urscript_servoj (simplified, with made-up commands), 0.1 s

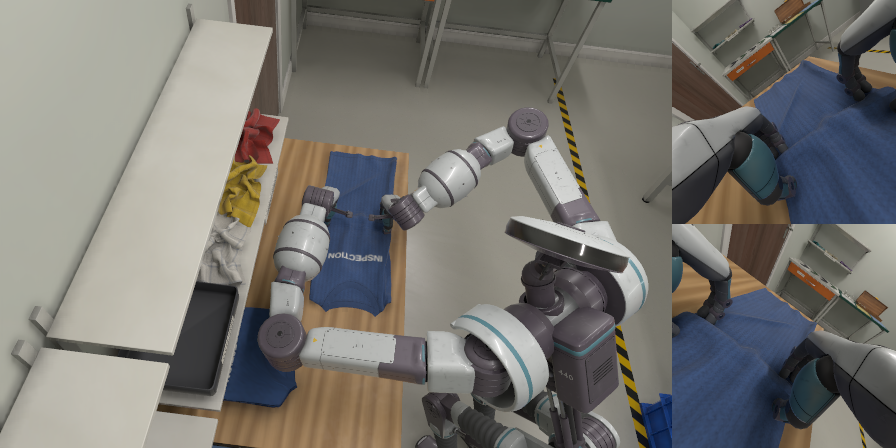R joints 135 24 -110 117 61 -95 131, 675 -4 802, 1 1 -100, 81 -58 0, 40, tips 22 31 152, 30 89 153, 6 94 153. L joints 109 49 -76 100 77 -56 4, 806 147 803, 0 0 -100, -70 71 0, 42, tips 22 -30 152, 29 -91 154, 6 -93 153. Torso joints 290. Base. Camera -4 791 2194, 45 -38 -81, -57 -82 7
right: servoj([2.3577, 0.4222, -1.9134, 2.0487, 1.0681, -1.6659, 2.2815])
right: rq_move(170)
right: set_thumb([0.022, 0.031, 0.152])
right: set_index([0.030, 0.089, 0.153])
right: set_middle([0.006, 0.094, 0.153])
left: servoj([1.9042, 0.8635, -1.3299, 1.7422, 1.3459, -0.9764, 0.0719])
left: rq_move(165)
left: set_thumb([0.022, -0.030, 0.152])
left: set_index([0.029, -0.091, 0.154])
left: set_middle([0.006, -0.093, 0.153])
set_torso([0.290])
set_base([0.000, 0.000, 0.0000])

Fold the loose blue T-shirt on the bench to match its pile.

right: servoj([2.3541, 0.4205, -1.9174, 2.0463, 1.0636, -1.6643, 2.2827])
right: rq_move(178)
right: set_index([0.030, 0.088, 0.154])
right: set_middle([0.006, 0.090, 0.154])
left: servoj([1.9029, 0.8616, -1.3312, 1.7386, 1.3461, -0.9759, 0.0695])
left: rq_move(169)
left: set_thumb([0.021, -0.028, 0.152])
left: set_index([0.029, -0.089, 0.154])
left: set_middle([0.006, -0.092, 0.154])
set_base([0.000, 0.000, -0.0001])
